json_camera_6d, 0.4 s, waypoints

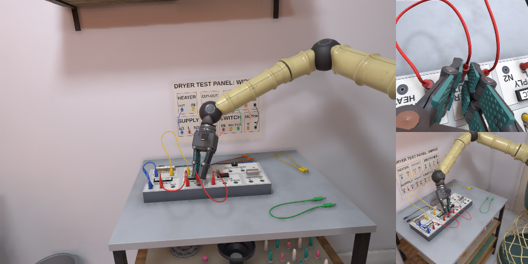R 5 147 905, -18 95 -24, -91 -7 40, 11. Camera 499, -6 -95 -30
{"arm": {"position": [0.005, 0.147, 0.905], "rotation": [-0.366, -0.296, -0.882, -0.912, -0.072, 0.403], "gripper": 0.011}}

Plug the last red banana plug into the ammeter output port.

{"arm": {"position": [0.005, 0.149, 0.905], "rotation": [-0.365, -0.296, -0.883, -0.913, -0.072, 0.402], "gripper": 0.000}}
